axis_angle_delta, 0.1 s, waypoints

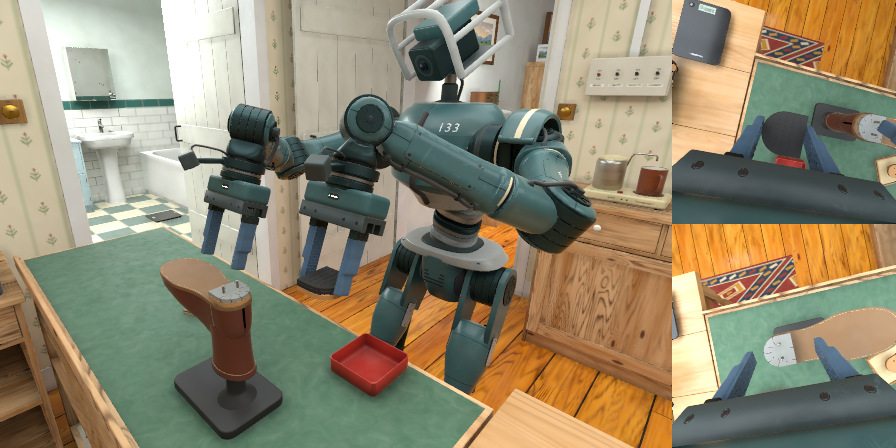R 647 -16 1082, 36 3 -93, 3 -100 -2, 81. L 608 184 1098, 37 1 -93, 3 -100 0, 54. Base. Camera 924 530 1335, -66 -68 -33, -72 70 0

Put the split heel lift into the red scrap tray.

right position: 0.3 1.4 -2.1; rotation: 0.68 -0.18 -0.71 0.7
left position: -0.3 1.2 0.2; rotation: 0.38 0.62 -0.69 0.2; gripper: 4.4
base: 0.0 0.0 0.0
